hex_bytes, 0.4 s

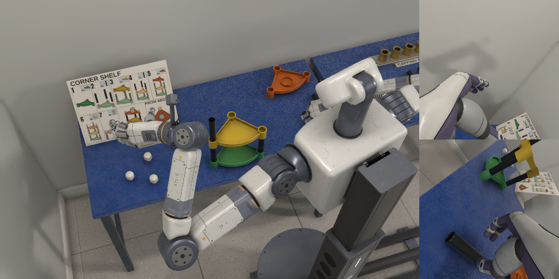R 392 1559 1218, -9 93 35, -97 -1 -24, 39, tips 15 20 124, 24 73 126, 7 73 125, -10 40 66, -22 39 60. L -253 1015 813, -39 45 81, 91 3 42, 96, tips 15 12 123, 21 -106 124, 4 -106 125, -13 -107 122, -28 -104 102. Base. Camera 1632, -3 81 58, 100 3 0

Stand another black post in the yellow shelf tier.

8227C78678107D27EB987800800800800800800800800800800800800800800800800800800800800800000800800800800800800800800800800800800800800800800800800
